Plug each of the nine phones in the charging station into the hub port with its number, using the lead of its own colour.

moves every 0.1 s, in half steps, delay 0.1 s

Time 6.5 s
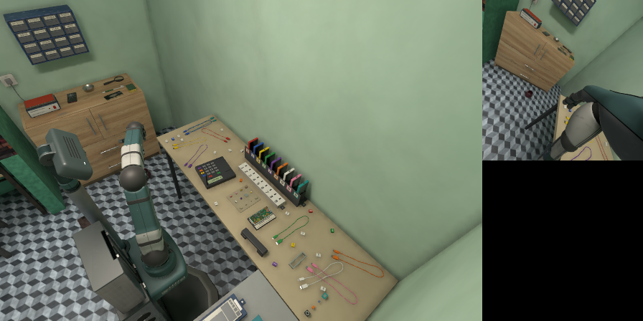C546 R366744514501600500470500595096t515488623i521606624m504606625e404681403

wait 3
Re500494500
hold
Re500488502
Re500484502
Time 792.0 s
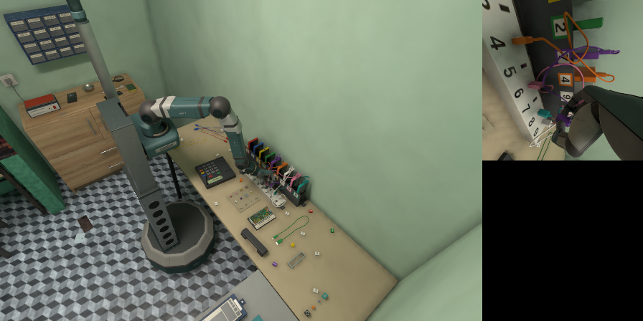C546 R549786474542569442582498557003t518536606i519562608m506545563e480662489

R504538520493492489500t502518488i503482489m500500499
R504528520495494494500t501514491i502486492m500501498
R504520518498496498500t501511494i502490495
R504514516500496498500t501511493m500499500
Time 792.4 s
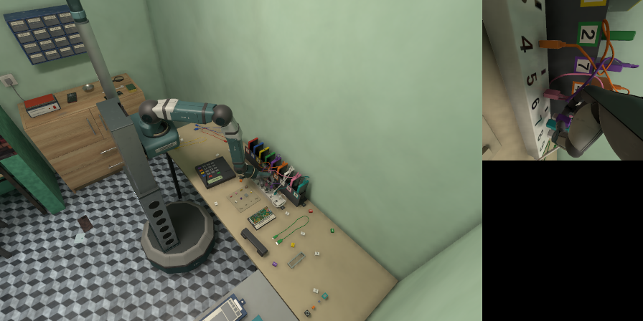C546 R550794477550562440579496562003t518536606i518562608m506546562e481674492

R501508512m500499501
Rt501511494i502489494
R500500502
hold
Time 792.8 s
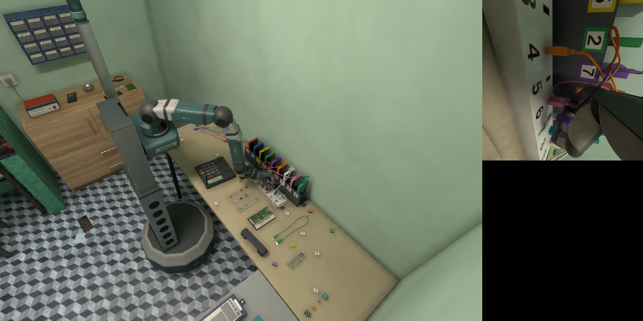C546 R551796480552562441578495563003t518536606i518562608m506545562e481676493

hold
hold
hold
hold
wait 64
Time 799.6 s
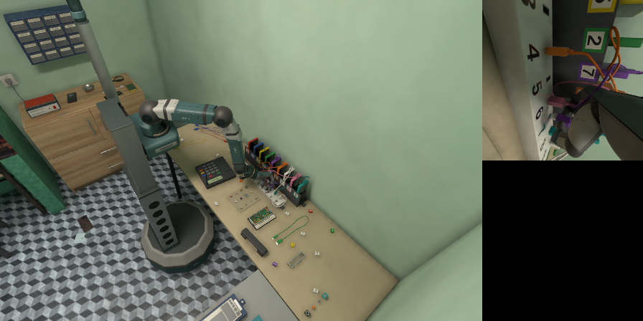C546 R551796480552562441578495563003t518535606i518562608m506545562e481676493

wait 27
R502504498496498504500
R504508496493496509500t501510495i502490495m500500501
R502508498495496507500t501509495
R500506500i502491495
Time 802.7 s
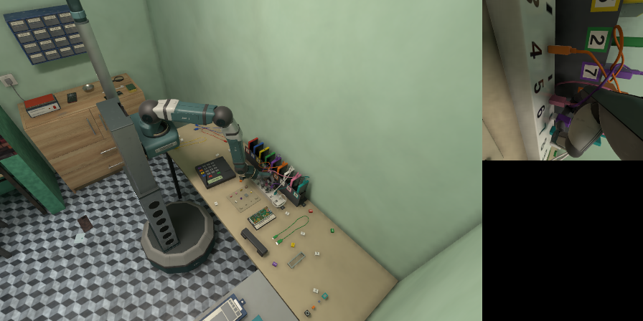C546 R551797479551562440577499564003t518535606i518562608m506545562e481676493

hold
R496502500500500502500
Rt501511494i502489495
R496504500t501513493i502488494
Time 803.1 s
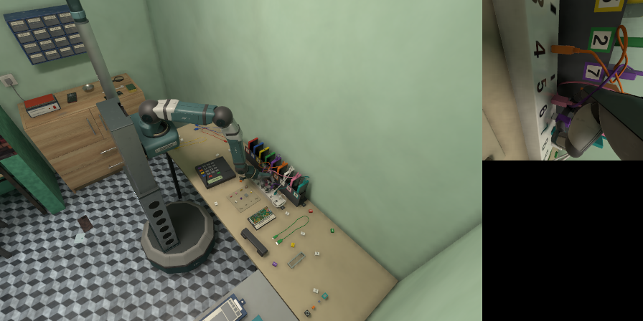C546 R551797479550562440576501565003t518535606i518562608m506545563e481676493

R496502500t501511494i502489495
R496502500t501513493i502488494
R496502500t501514492i502486492
Rt501516491i502485491
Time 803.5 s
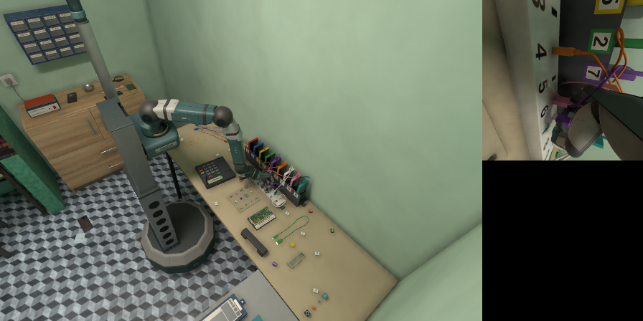C546 R550798479550562440576501565003t518535606i519562608m506545563e481676493

Rt502517489i504483490
hold
hold
hold
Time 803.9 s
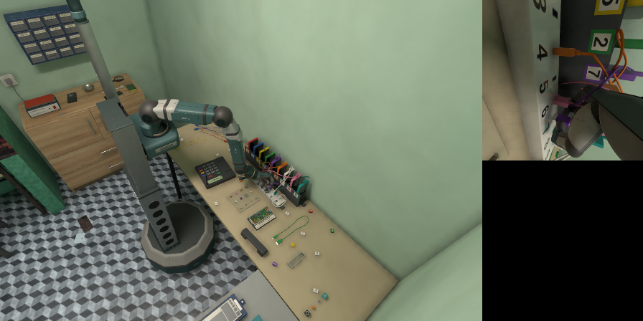C546 R550798479550562440576501565003t518536606i518562608m506545563e481676493

hold
hold
hold
hold
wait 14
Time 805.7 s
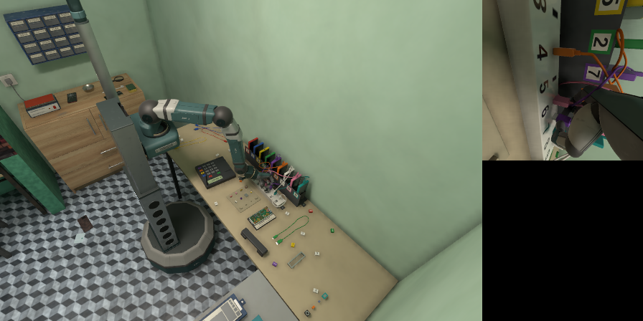C546 R550798479550562440576501565003t518536606i518562608m506545563e481676493

hold
hold
hold
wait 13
R502502500t503522485i505479486
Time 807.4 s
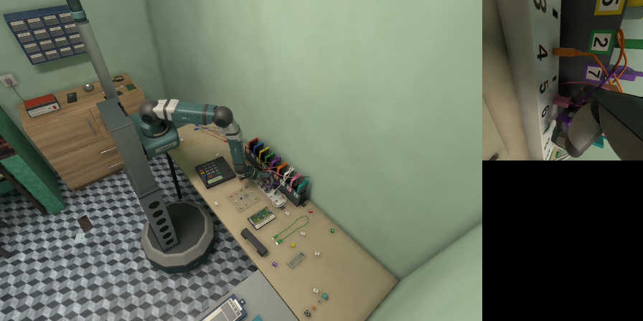C546 R550798479550562440576501565003t518536606i518562608m506545563e481676493

Rt503523484i505478485
R500504502496498496500
R500504502493496495500
R498506502498498498500
